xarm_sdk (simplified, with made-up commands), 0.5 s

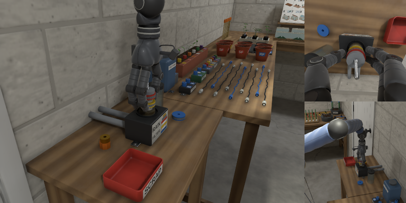R 699 51 121, 1 0 -100, -28 96 0, 57, tips 0 -40 177, 15 39 178, -15 39 178. Camera 272 492 398, 61 -67 -42, -73 -68 2
arm.set_servo_cartesian([699.2, 50.9, 120.7, -179.9, 0.6, -163.9])
arm.set_gripper_position(318)
arm.move_thumb(0.0, -40.3, 176.6)
arm.move_index(15.2, 39.5, 177.8)
arm.move_middle(-15.2, 38.8, 178.0)

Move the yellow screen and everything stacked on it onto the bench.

arm.set_servo_cartesian([699.1, 50.8, 121.2, -180.0, 0.6, -163.8])
arm.set_gripper_position(226)
arm.move_thumb(0.0, -31.3, 176.6)
arm.move_index(15.2, 31.4, 177.8)
arm.move_middle(-15.2, 29.9, 178.0)
